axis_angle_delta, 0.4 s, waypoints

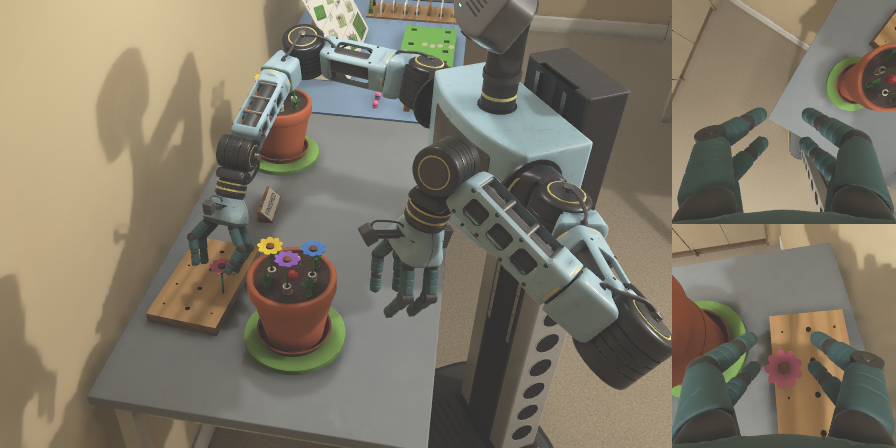R 556 -123 118, 37 44 -82, 76 -65 0, 55, tips 19 -35 131, 19 36 131, -19 36 131, -19 -35 131. L 361 272 330, 26 0 -96, 0 -100 0, 35, tips 19 26 131, 19 -26 131, -19 -26 131, -19 26 131. Base. Camera 686 914 1038, -27 -73 -63, -94 34 0

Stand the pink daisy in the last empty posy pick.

right position: 0.0 0.0 -0.2; gripper: 4.3; thumb: 0.0 0.8 0.0; index: 0.0 -0.8 0.0; middle: 0.0 -0.8 0.0; ring: 0.0 0.8 0.0
left position: 0.0 0.0 0.0; gripper: 3.6; thumb: 0.0 0.0 0.0; index: 0.0 0.0 0.0; middle: 0.0 0.0 0.0; ring: 0.0 0.0 0.0
base: 0.0 0.0 0.0
